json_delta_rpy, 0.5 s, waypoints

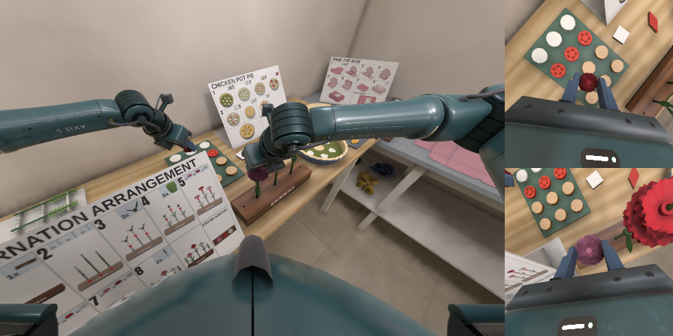R 443 -17 202, 46 21 -86, 42 -91 0, 46. L 558 217 175, 46 -19 -87, -38 -93 0, 33. Base. Head 0 46. Camera 110 0 533, 70 0 -72, 0 -100 0

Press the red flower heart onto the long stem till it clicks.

{"right": {"position": {"x": -12.7, "y": -15.7, "z": 22.5}, "rotation": {"roll": 0.0, "pitch": 0.0, "yaw": -0.1}, "grip": 0.46}, "left": {"position": {"x": -6.5, "y": -19.1, "z": 26.6}, "grip": 0.20}, "base": {"forward": 0.1, "left": -0.1, "turn_left": 0.0}}
